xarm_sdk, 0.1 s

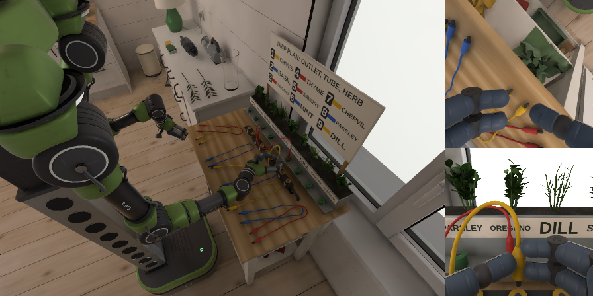R 628 -91 839, 100 0 -4, 0 -100 9, 3, tips 0 -11 126, 12 10 130, -12 10 130. L 270 225 843, 44 -21 -87, -53 73 -44, 18, tips 0 18 129, 12 -17 131, -12 -17 131. Base. Camera 249 -542 1608, 18 62 -77, 92 -37 -9
right.set_servo_cartesian([628.4, -91.1, 838.9, 112.8, -84.1, 67.3])
right.set_gripper_position(23)
right.move_thumb(0.0, -10.6, 126.3)
right.move_index(11.5, 10.1, 129.6)
right.move_middle(-11.5, 9.9, 129.8)
left.set_servo_cartesian([269.9, 224.6, 842.7, -153.0, 12.1, -138.0])
left.set_gripper_position(124)
left.move_thumb(0.0, 18.3, 129.4)
left.move_index(11.5, -17.0, 130.9)
left.move_middle(-11.5, -17.2, 131.1)
base.move(0.0, 0.0, 0.0)

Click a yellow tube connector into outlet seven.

right.set_servo_cartesian([627.9, -90.5, 839.1, 113.1, -84.1, 67.0])
right.set_gripper_position(0)
right.move_thumb(0.0, 3.0, 117.8)
right.move_index(11.5, -1.7, 122.6)
right.move_middle(-11.5, -2.8, 122.1)
left.set_servo_cartesian([270.0, 224.6, 842.6, -153.0, 12.1, -138.0])
left.set_gripper_position(126)
left.move_thumb(0.0, 18.4, 129.9)
left.move_index(11.5, -17.4, 131.0)
left.move_middle(-11.5, -17.9, 131.3)
